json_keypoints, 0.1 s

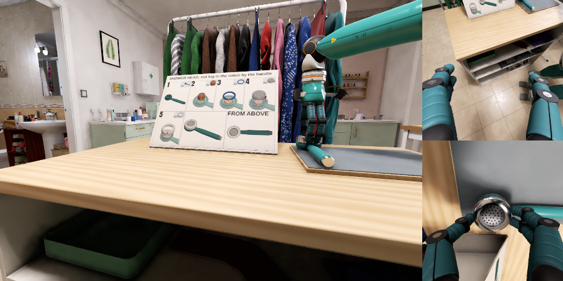R 342 -646 915, 1 0 -100, -57 82 -1, 60, tips 0 -40 145, 12 38 146, -12 36 146. L 505 188 1088, 10 -75 -66, -100 -7 -6, 126, tips 0 75 145, 12 -74 147, -12 -74 147. Base. Head -45 9. Camera 163 -66 984, 70 -70 -16, -71 -71 0
{"right": {"points": [340.7, -646.3, 1035.2, 364.5, -678.9, 915.4, 319.3, -613.5, 915.0], "thumb": [0.0, -39.9, 145.1], "index": [11.5, 37.6, 145.9], "middle": [-11.5, 36.0, 146.2]}, "left": {"points": [493.4, 278.1, 1167.0, 432.2, 183.2, 1083.5, 577.6, 193.7, 1092.7], "thumb": [0.0, 75.1, 145.4], "index": [11.5, -74.1, 146.5], "middle": [-11.5, -74.1, 146.5]}, "base": [0.0, 0.0, 0.000], "head": [-0.785, 0.156]}

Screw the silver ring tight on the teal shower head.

{"right": {"points": [340.1, -646.5, 1033.2, 345.2, -679.0, 913.4, 337.1, -615.0, 913.0], "thumb": [0.0, -7.8, 136.2], "index": [11.5, 12.2, 140.2], "middle": [-11.5, 10.7, 140.4]}, "left": {"points": [493.3, 278.1, 1167.1, 432.1, 183.2, 1083.6, 577.5, 193.7, 1092.8]}, "base": [-0.2, 0.0, 0.000]}
